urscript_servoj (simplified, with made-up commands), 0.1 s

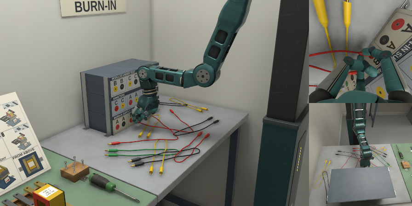R joints -8 13 80 1 -104 8, 498 53 887, 48 0 -88, 88 1 48, 19, tips 0 29 107, 11 6 150, -10 6 150. Torso joints 836. Base. Camera -317 1080 1441, 54 -77 -34, -82 -58 -1
servoj([-0.1427, 0.2268, 1.3940, 0.0255, -1.8216, 0.1414])
rq_move(222)
set_thumb([0.000, 0.029, 0.107])
set_index([0.011, 0.006, 0.150])
set_middle([-0.010, 0.006, 0.150])
set_torso([0.836])
set_base([0.000, 0.000, 0.0000])

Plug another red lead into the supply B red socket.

servoj([-0.1427, 0.2281, 1.3918, 0.0255, -1.8203, 0.1415])
set_thumb([0.000, 0.030, 0.106])
set_index([-0.010, -0.006, 0.135])
set_middle([0.011, -0.006, 0.134])
set_base([0.000, 0.000, -0.0003])
